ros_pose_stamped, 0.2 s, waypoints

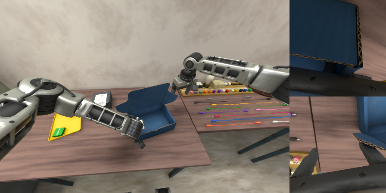R 521 -248 155, 10 0 -100, -24 97 -2, 89. L 409 45 23, 51 12 -85, -25 97 0, 9. Base. Camera 119 -7 539, 72 -6 -69, -9 -100 0
right_pose: {position: {x: 0.5211, y: -0.2478, z: 0.1548}, orientation: {x: -0.121, y: 0.992, z: -0.007, w: 0.048}}
right_gripper: {position: 0.0892}
left_pose: {position: {x: 0.4092, y: 0.0446, z: 0.0225}, orientation: {x: -0.120, y: 0.955, z: 0.031, w: 0.269}}
left_gripper: {position: 0.0089}
base: {forward: 0.0000, left: 0.0000, turn_left: 0.000}

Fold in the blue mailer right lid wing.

right_pose: {position: {x: 0.4980, y: -0.1978, z: 0.1565}, orientation: {x: -0.124, y: 0.981, z: 0.010, w: 0.152}}
right_gripper: {position: 0.0899}
left_pose: {position: {x: 0.4093, y: 0.0449, z: 0.0066}, orientation: {x: -0.123, y: 0.954, z: 0.033, w: 0.271}}
left_gripper: {position: 0.0000}
base: {forward: -0.0001, left: 0.0002, turn_left: 0.001}
